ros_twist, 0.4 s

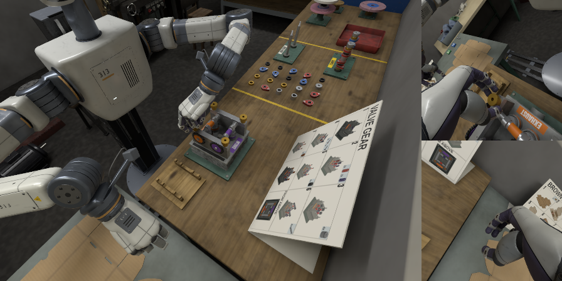R 563 -284 136, 0 0 -100, 100 5 0, 24, tips 15 27 124, 23 66 126, 7 67 125, -9 40 66, -21 39 59. L 437 25 164, 0 0 -100, 39 92 0, 26, tips 14 -27 124, 24 -68 125, 6 -67 125, -10 -43 56, -22 -42 51. Camera 765 -272 657, -40 45 -80, 80 60 -6

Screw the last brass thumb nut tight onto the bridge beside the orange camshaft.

right_twist: {linear: {x: 0.000, y: -0.001, z: 0.000}, angular: {x: 0.00, y: 0.00, z: 0.00}}
right_gripper: {position: 0.024}
right_thumb: {thumb_x: 0.000, thumb_y: 0.000, thumb_z: 0.000}
right_index: {index_x: 0.000, index_y: 0.000, index_z: 0.000}
right_middle: {middle_x: 0.000, middle_y: 0.000, middle_z: 0.000}
right_ring: {ring_x: 0.000, ring_y: 0.000, ring_z: 0.000}
right_little: {little_x: 0.000, little_y: 0.000, little_z: 0.000}
left_twist: {linear: {x: 0.000, y: -0.001, z: 0.001}, angular: {x: 0.00, y: 0.01, z: 1.76}}
left_gripper: {position: 0.027}
left_thumb: {thumb_x: 0.000, thumb_y: 0.000, thumb_z: 0.000}
left_index: {index_x: 0.000, index_y: 0.000, index_z: 0.000}
left_middle: {middle_x: 0.000, middle_y: -0.003, middle_z: 0.000}
left_ring: {ring_x: 0.001, ring_y: 0.006, ring_z: 0.017}
left_little: {little_x: 0.001, little_y: 0.008, little_z: 0.012}
